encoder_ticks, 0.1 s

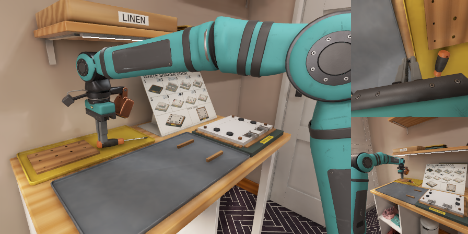R joints -48 13 86 0 81 104, 544 545 90, 0 1 -100, 83 56 1, 8. Base. Camera -92 430 352, 94 -18 -30, -19 -98 1
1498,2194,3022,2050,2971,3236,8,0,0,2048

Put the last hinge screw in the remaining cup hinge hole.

1553,2138,3091,2047,2959,3182,0,0,0,2048
